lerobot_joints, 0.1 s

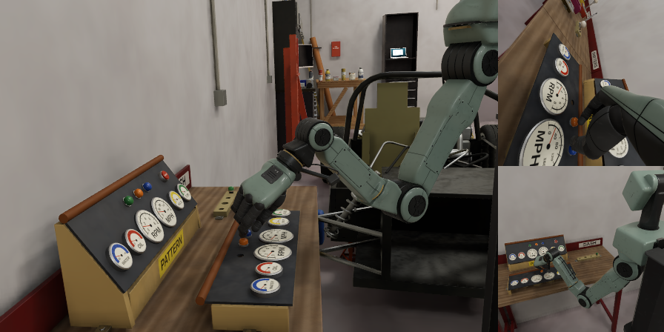R joints -26 27 107 -4 -86 -37, 676 265 87, 41 -27 -87, 60 80 4, 13, tips 20 33 148, 20 79 150, 8 52 89, -14 48 79. Torso joints 572. Base. Camera 629 1192 450, 5 -97 -23, -100 -3 -5
{"j1.pos": -26.2, "j2.pos": 27.3, "j3.pos": 106.6, "j4.pos": -3.8, "j5.pos": -86.2, "j6.pos": -37.4, "grip.pos": 12, "thumb_x.pos": 19.6, "thumb_y.pos": 33.2, "thumb_z.pos": 148.5, "index_x.pos": 20.3, "index_y.pos": 79.0, "index_z.pos": 149.9, "middle_x.pos": 8.2, "middle_y.pos": 52.3, "middle_z.pos": 89.5, "ring_x.pos": -13.7, "ring_y.pos": 48.3, "ring_z.pos": 79.3, "t1.pos": 571.8, "forward.pos": 0.0, "left.pos": 0.0, "turn_left.pos": 0.0}

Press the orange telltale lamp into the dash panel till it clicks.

{"j1.pos": -26.2, "j2.pos": 26.4, "j3.pos": 104.7, "j4.pos": -3.8, "j5.pos": -84.4, "j6.pos": -37.4, "grip.pos": 12, "thumb_x.pos": 19.4, "thumb_y.pos": 33.4, "thumb_z.pos": 148.4, "index_x.pos": 20.5, "index_y.pos": 79.1, "index_z.pos": 150.6, "middle_x.pos": 8.1, "middle_y.pos": 52.4, "middle_z.pos": 90.1, "ring_x.pos": -13.7, "ring_y.pos": 49.0, "ring_z.pos": 78.8, "t1.pos": 571.1, "forward.pos": -0.1, "left.pos": 0.0, "turn_left.pos": 0.0}
